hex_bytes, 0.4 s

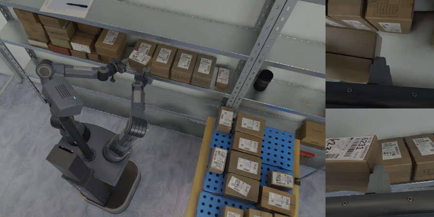R -61 1327 1025, 24 34 91, 96 6 -28, 0. L -198 1327 1092, 57 34 75, -81 7 58, 0. Base. Camera 2583, 2 87 49, 100 -2 0

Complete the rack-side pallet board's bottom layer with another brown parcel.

8017F9805800800800FF3800805804800800800FF58237807A9
